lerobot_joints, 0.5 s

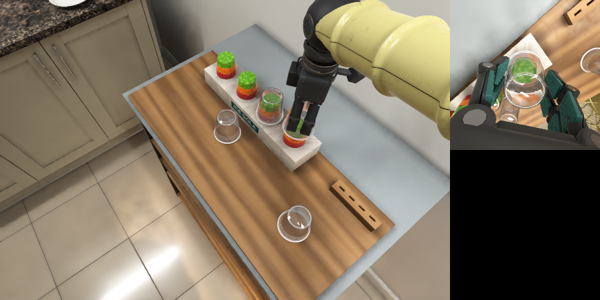R joints 140 26 34 96 -45 -67 -59, 772 -187 1046, 0 0 -100, -100 -9 0, 59. Torso joints 552. Camera 360 -203 1566, 44 23 -87, 41 -91 -3
{"j1.pos": 140.2, "j2.pos": 26.4, "j3.pos": 34.4, "j4.pos": 95.6, "j5.pos": -44.6, "j6.pos": -66.8, "j7.pos": -58.7, "grip.pos": 53, "t1.pos": 551.7}

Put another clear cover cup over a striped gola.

{"j1.pos": 137.7, "j2.pos": 26.1, "j3.pos": 33.0, "j4.pos": 97.3, "j5.pos": -46.3, "j6.pos": -62.4, "j7.pos": -57.5, "grip.pos": 53, "t1.pos": 550.9}
